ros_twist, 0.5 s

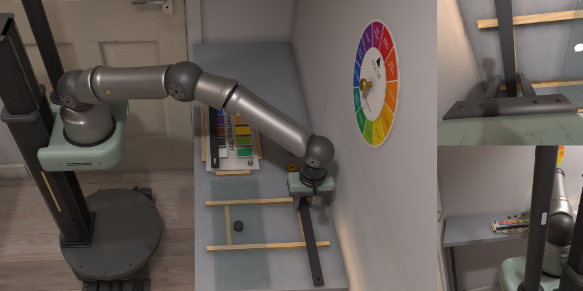R 668 -321 34, 0 0 -100, -100 -1 0, 40. Base. Camera 406 -1027 1103, 3 66 -75, 100 -4 0

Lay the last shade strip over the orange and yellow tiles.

twist: {linear: {x: 0.000, y: 0.001, z: -0.013}, angular: {x: 0.00, y: 0.00, z: 0.00}}
gripper: {position: 0.014}
cmd_vel: {linear: {x: 0.000, y: 0.000}, angular: {z: 0.000}}
